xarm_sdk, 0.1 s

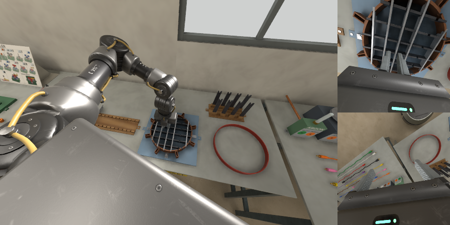R 418 -475 461, 0 0 -100, 0 100 0, 110. L 410 227 93, 0 -1 -100, 33 -94 1, 18. Base. Head 30 53. Camera 114 38 692, 52 30 -80, 50 -87 0
right.set_servo_cartesian([418.1, -475.5, 460.8, 180.0, 0.0, 180.0])
right.set_gripper_position(850)
left.set_servo_cartesian([409.9, 226.5, 93.2, 179.6, 0.0, 19.2])
left.set_gripper_position(143)
base.move(0.0, 0.0, 0.0)
head.move(30.0, 53.0)

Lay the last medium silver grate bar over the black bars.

right.set_servo_cartesian([418.0, -476.0, 460.5, 180.0, 0.0, 180.0])
left.set_servo_cartesian([386.7, 283.1, 93.0, 179.9, 0.1, 19.2])
